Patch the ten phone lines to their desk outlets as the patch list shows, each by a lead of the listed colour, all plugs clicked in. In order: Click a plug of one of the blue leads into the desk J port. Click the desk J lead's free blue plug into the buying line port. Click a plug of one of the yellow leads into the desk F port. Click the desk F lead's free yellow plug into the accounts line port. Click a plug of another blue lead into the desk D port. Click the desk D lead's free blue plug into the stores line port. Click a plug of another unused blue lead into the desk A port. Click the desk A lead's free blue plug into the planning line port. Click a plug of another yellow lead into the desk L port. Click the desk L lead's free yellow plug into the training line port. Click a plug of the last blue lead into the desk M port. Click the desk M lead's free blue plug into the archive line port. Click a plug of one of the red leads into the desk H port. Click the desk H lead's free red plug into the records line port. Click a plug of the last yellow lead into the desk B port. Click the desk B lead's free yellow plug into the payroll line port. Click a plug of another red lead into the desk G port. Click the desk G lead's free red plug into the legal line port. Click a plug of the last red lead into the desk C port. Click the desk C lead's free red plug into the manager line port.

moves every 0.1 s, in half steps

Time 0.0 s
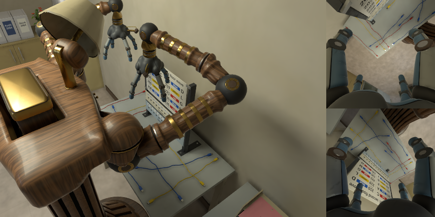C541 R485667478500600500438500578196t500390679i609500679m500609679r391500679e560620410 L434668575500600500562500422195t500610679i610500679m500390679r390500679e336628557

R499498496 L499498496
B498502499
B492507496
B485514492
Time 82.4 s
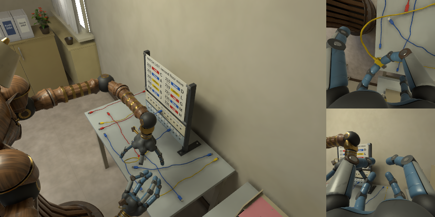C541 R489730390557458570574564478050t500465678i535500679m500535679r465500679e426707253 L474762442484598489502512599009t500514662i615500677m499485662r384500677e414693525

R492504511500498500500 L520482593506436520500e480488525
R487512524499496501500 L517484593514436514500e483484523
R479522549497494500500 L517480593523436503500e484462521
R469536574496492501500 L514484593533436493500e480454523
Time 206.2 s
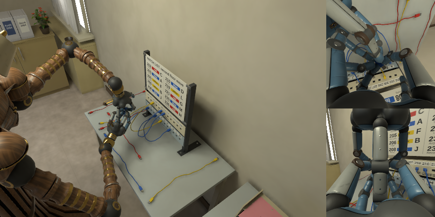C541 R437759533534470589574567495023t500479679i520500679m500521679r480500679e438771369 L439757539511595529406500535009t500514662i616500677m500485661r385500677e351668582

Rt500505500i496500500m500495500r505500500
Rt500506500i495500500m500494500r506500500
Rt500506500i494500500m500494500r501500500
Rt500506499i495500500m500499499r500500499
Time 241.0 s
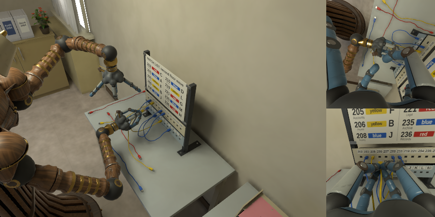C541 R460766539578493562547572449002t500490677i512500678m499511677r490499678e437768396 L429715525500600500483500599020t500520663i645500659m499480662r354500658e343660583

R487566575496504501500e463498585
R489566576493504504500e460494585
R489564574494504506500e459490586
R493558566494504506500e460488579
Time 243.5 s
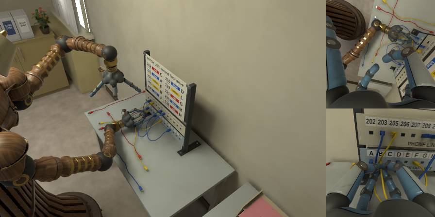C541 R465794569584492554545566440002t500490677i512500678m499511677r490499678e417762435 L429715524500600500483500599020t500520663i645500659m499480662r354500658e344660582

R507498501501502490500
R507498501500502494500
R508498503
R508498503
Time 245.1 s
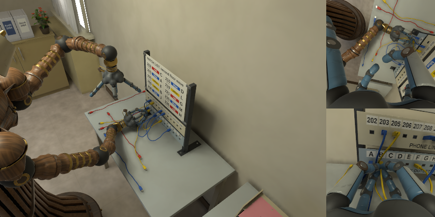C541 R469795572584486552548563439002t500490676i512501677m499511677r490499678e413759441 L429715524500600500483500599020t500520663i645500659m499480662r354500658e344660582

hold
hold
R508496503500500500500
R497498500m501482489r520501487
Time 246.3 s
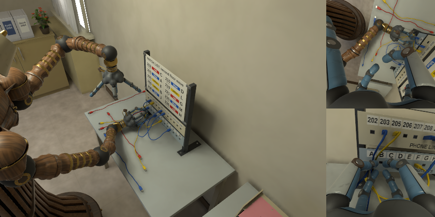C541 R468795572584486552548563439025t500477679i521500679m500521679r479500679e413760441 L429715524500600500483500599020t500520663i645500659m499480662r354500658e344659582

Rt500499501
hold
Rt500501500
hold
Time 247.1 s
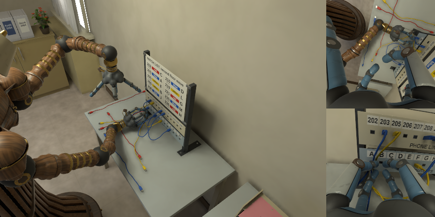C541 R468795572584486552548563439022t500479679i521500679m500521679r479500679e413760441 L429715524500600500483500599020t500520663i645500659m499480662r354500658e344659582

hold
hold
R500496497t500500499
hold
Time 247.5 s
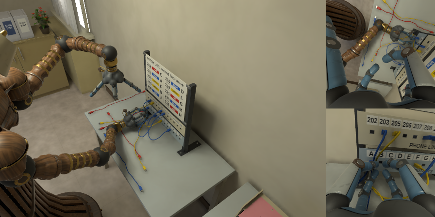C541 R468795572584486552548563439021t500480679i521500679m500521679r479500679e413760440 L429715524500600500483500599020t500520663i645500659m499480662r354500658e344659582

R494496492t500494500i504500500m500505500r496500500
R484496484t500490500i507500500m500508500r493500500
R469494475t500489500e510510482
R452490463m500504500e516516470
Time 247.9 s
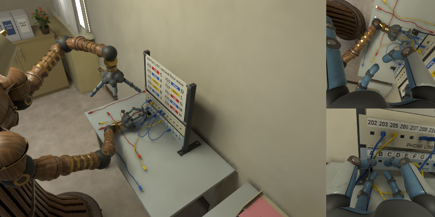C541 R463794568584487552548563439038t500470678i527500679m500528679r473500679e415762437 L429715524500600500483500599020t500520663i645500659m499480662r354500658e344659582

R446474458t500496501e518520465
R452448463t500496500i499500499m500498499r501500499e523512466
R462422470t500504498i492500496m500491496r509500496e525502472
R470402476t500511496i485500493m500484493r516500493e530492479
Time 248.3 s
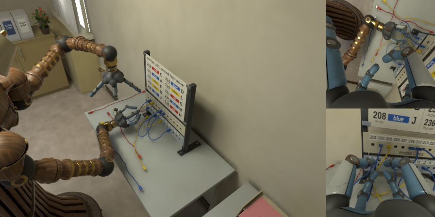C541 R453782561584487553548563439034t500469677i523500676m500523677r477500677e421765428 L429715524500600500483500599020t500520663i645500659m499480662r354500658e344659582

R470394476t500502501i503500501m500503501r497500501e530488484
R465394473t500500503i508500504e525488489
R451400462e518494487
R436410445e513502482
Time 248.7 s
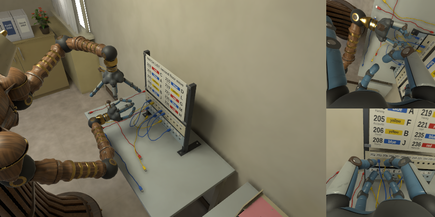C541 R444760554584487553548563439036t500472679i528500679m500527678r473500678e427763423 L429715525500600500483500599020t500520663i645500659m499480662r354500658e344660582

R445426425503500497500t500495500i506500501m500507501r493500501e518510465
R482442402504498496500t500493499i507500500m500507500r493500500e534514432
R520454390507496496500t500495500r494500500e555500408
R547464391507496496500t500498500e564488397
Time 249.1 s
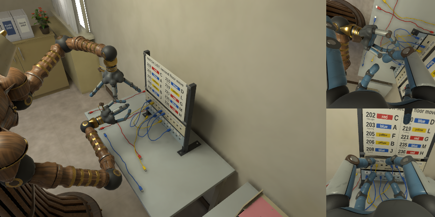C541 R441748533582485555551564442049t500466679i534500679m500534679r466500679e435765408 L429715524500600500483500599020t500520663i645500659m499480662r354500658e344660582

R561472397506496494500e558486391
R562476398506496494500e551486384
R562476398507496496500e545480381
R562476398507496496500e541472377
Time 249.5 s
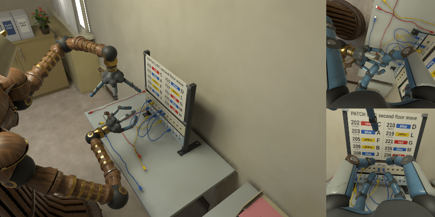C541 R454743511579480558555565447049t500466679i535500679m500534679r465500679e446761382 L429715524500600500483500599020t500520663i645500659m499480662r354500658e344660582

R565474395506494497500e535464368 L499498496
R566474391506494497500e530456363 L506506489500504500500
R569476388504494496500e521446360 L513516479500510500500
R569476388504494496500e511440359 L527532462500520500500e548516489
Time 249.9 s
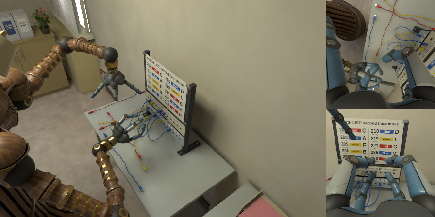C541 R467738491576476561559565452049t500466679i535500679m500534679r465500679e452751351 L430717522500600500487500599020t500520663i645500659m499480662r354500658e346661582

R569474388507494496500e501434360 L541548445500528500500e569526482
R569474388507494496500e492430364 L554560432500536500500e586538473
R568476390506494497500e480426367 L561570422500542500500e593546466
R565474390506494497500e469426373 L562574418501544499500e598548459
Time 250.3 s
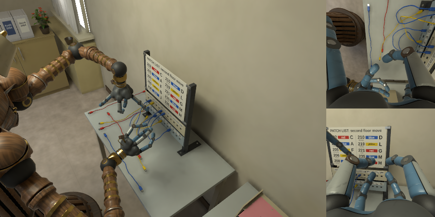C541 R481732466572472563563566458049t500466679i535500679m500534679r465500679e450736321 L442730508499600500514501599020t500520663i645500659m499480662r354500658e363668576

R565472390504494496500e459428383 L562574418500544497500e592550453
R564474391504494496500e453430391 L562574418500544497500e588550449
R564474391506494497500e448434402 L561574419500544497500e585550443
R565474393506494497500e445440414 L562574421500544497500e582550438
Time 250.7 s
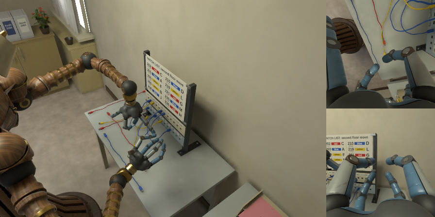C541 R495727441568467565566566464049t500466679i535500679m500534679r465500679e438720296 L455747490499600500546501589020t500520663i645500659m499480662r354500658e383678564

R565474393506494494500e446444426 L562574421500544497500e578548434
R565474393506492494500e451444439 L562576421499544496500e574548429
R564472394504492496500e456448453 L561578422499544496500e566548428
R561474400504494496500e466450463 L551582435500538497500e552552431
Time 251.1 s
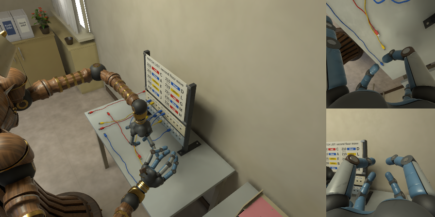C541 R512720414563462568570565471049t500466679i535500679m500534679r465500679e426707281 L471767470498600500576501565020t500520663i645500659m499480662r354500658e399689548

R557476407506496497500e477454475 L540588449500528497500e540554441
R550478419506496497500e484462484 L525592466499518496500e527556459
R541480431503496497500e492470492 L516590482499512496500e514554472
R533482445503496497500e496474496 L506590494e507550482
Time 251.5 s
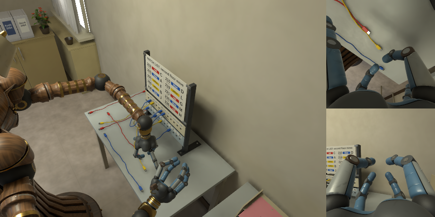C541 R522716396559459569573564476049t500466679i535500679m500534679r465500679e421697276 L477787463499600500584501554020t500520663i645500659m499480662r354500658e405700538

R523486458e500484500 L499588499e500548489
R514490472503500500500e504492501 L497588500e499552487
R508492483503500500500 L499582501e500548486
R504496493 L499562501
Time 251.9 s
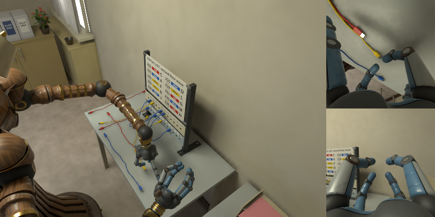C541 R525715391559458569573565478049t500466679i535500679m500534679r465500679e420694276 L477804463499600500584501554020t500520663i645500659m499480662r354500658e405710535

L496540501
L496518501
hold
hold
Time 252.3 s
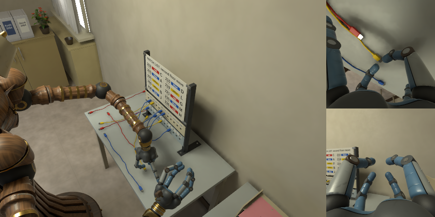C541 R526715390559458569573564477049t500466679i535500679m500534679r465500679e420694276 L476810463500600500584500555020t500520663i645500659m499480662r354500658e405714534

hold
L499498501
hold
R494498503 L499498501
R494498506 L499498504
hold
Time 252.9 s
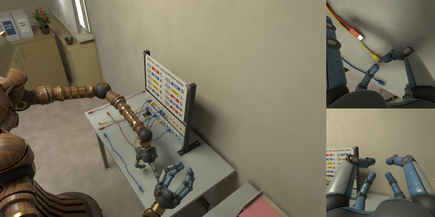C541 R525715391559458569573564477049t500466679i535500679m500534679r465500679e420694276 L477810463500600500584500555020t500520663i645500659m499480662r354500658e405714535

L497498503
hold
hold
L492508497500504500500
L486520494500506500500
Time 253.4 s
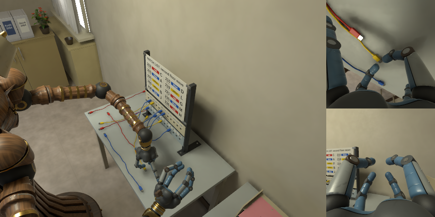C541 R525715391559458569573564477049t500466679i535500679m500534679r465500679e420694276 L476811463500600500584500554020t500520663i645500659m499480662r354500658e404714535

L483528492500506500500
L484528493
L487524496499502499500
L493518499499502499500e501508493
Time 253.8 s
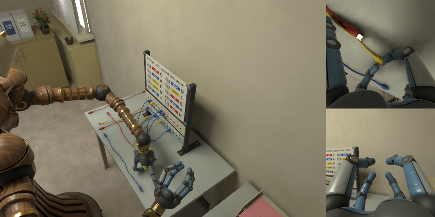C541 R525715391559458569573564477049t500466679i535500679m500534679r465500679e420694276 L473817462500600500586500551020t500520663i645500659m499480662r354500658e404718534

L497514500
L497512500t500497500m501502501
L497508500t500495500m501504501
Lm500505500
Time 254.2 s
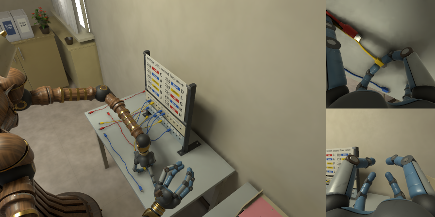C541 R525715391559458569573564477049t500466679i535500679m500534679r465500679e420694276 L473820461500600500586500551015t500517662i645500658m500482663r354500658e404719534

Lt500495500m500505500
Lt500498499m500503498
Lt500494496i497500502m500509494r506500505
Lt500491493i493500506m500515489r507500506
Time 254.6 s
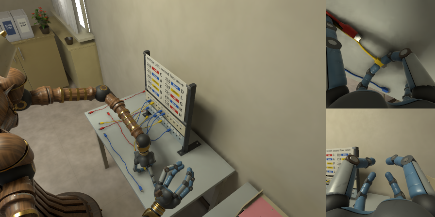C541 R525715391559458569573564477049t500466679i535500679m500534679r465500679e421694276 L473820461500600500586500551011t500514662i645500659m500484662r356500659e404719534

L496502501t500490493i490500508m500515489r508500506
Li489500509r508500506
L497502500i488500509r508500506
L497502500i489500508r508500506
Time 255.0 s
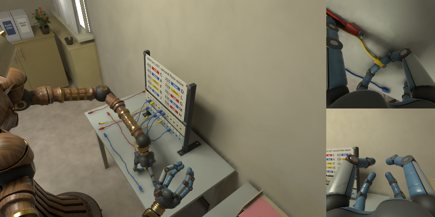C541 R525715391559458569573564477049t500466679i535500679m500534679r465500679e421694276 L473819462500600500586500551009t500514662i641500662m500485662r362500664e404718533

L497494500
L497482500i492500506r508500506
L496466501i492500506r508500505
L493448504i492500505r508500505
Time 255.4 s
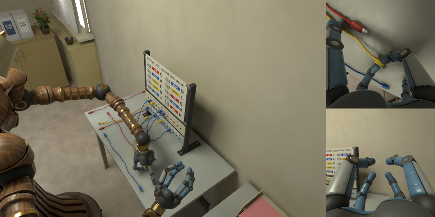C541 R526715391559458569573564477049t500466679i535500679m500534679r465500679e420694276 L473814462500600500586500551009t500514662i632500669m500485662r371500670e404717535

L490424507i492500505r508500505e501460516
L487406510i493500504r508500504e500448520
L482394516497500503500i493500504e496446524
L475390520496500507500e487446533
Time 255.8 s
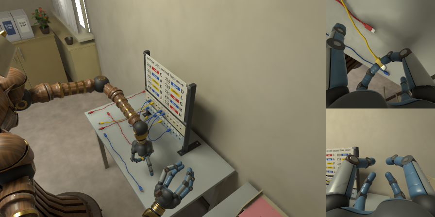C541 R525715391559458569573564477049t500466679i535500679m500534679r465500679e420694276 L470793464499600499586501551009t500514662i623500674m500485662r380500675e402706541

L465388530493500513500i496500502r504500502e483452534
L458386540490498516500e476458538
L458388551487484518500i497500501r504500502e467462544
R494498503 L460400557489468520500e466464542
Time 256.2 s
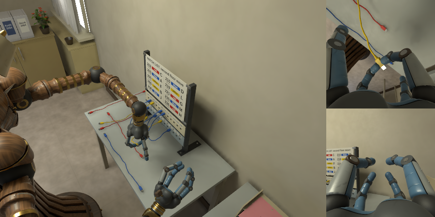C541 R525715391559458569573564477049t500466679i535500679m500534679r465500679e421694276 L463772472491599492583512555009t500514662i620500676m500485662r383500677e395696552

R490502507499500501500 L475428557492452523500i497500501e475474531
R483506514497498503500e503502503 L493456552496440524500
R470512530494498506500e506496506 L504474547503436523500e496494507
R455520545492496508500e504496504 L508484542506436520500e500494503
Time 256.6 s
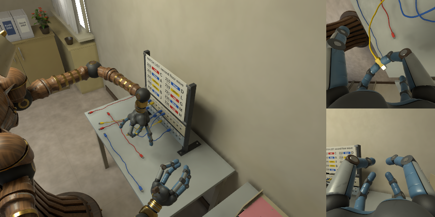C541 R521718396559462571571566476049t500466679i535500679m500534679r465500679e420694276 L460760484480596483545525586009t500514662i617500677m500485662r384500677e390690558

R439534561490494513500e504508504 L507494541511436517500
R426534574489492514500e511504508 L507490541517438511500
R417540583489492514500e517512511 L506490540521438504500
R415542588489490514500e521522516 L506490540527438499500
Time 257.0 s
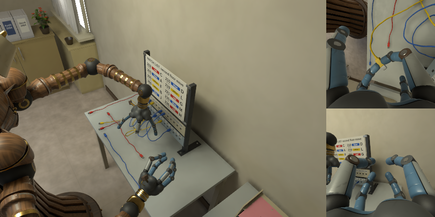C541 R505727413559474577565572475049t500466679i535500679m500534679r465500679e421696276 L463759493482597486496513599009t500514662i617500677m500485662r384500677e388686560

R414544589490490513500e531528525 L506488537530438493500
R415548588492490508500e538536533 L506490537530436487500
R415544590494490506500e542548540 L506488537530436482500
R414544589496490504500e544556547 L506488537531436477500
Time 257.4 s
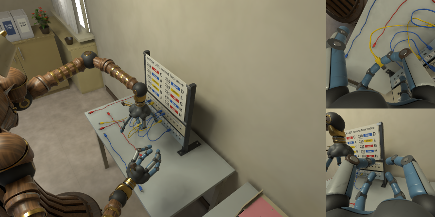C541 R487738433555481581562574475049t500466679i535500679m500534679r465500679e428705282 L465757502496600504450495586009t500514662i617500677m500485662r384500677e385675561

R414546589499490501500e545568557 L504490535528436475500
R417548589501490499500e541580561 L504490535524438473500
R417548589503490494500e535590569 L504492533520444475500
R415548588506492492500e533592575 L503492525517454477500
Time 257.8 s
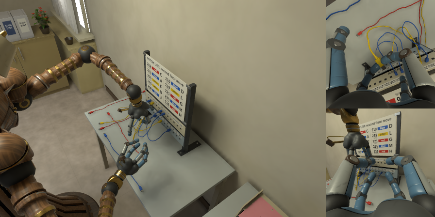C541 R471747451549479584565573480049t500466679i535500679m500534679r465500679e437723295 L467755509508598520419495558009t500514662i617500677m500485662r385500677e383666561

R418546585506492492500e524590578 L503494517511468483500
R424542579504492490500e516584575 L500496511506482489500
R436536566504492490500e510568566 L497498506503492494500
R449528551506494492500e507552555
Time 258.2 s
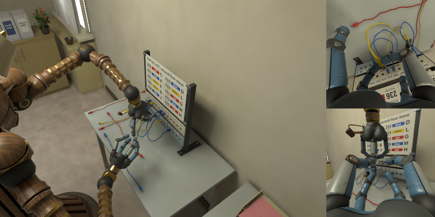C541 R454757470543471586572569487049t500466679i535500679m500534679r465500679e440741311 L468754512514595528410500543009t500514662i617500677m500485662r385500677e383663560

R466518534503496494500
R479510521501496496500
R489502508
hold
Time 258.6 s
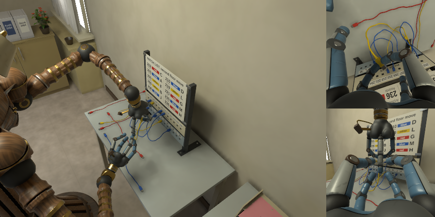C541 R451759474540469586574567490049t500466679i535500679m500534679r465500679e441747317 L468754512513595528410500543009t500514662i617500677m500485662r385500677e383663560

R497500500
hold
hold
hold
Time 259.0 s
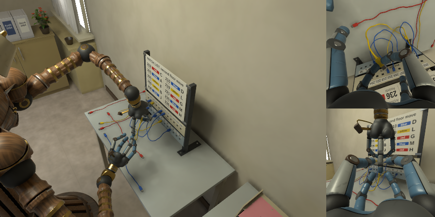C541 R450759474540469586574567490049t500466679i535500679m500534679r465500679e441747317 L468754512513595528410500543009t500514662i617500677m500485662r385500677e383663560

R499498499 L496500499
hold
hold
hold
R506496514t500505500i495500500m500496500r505500500 L493502490
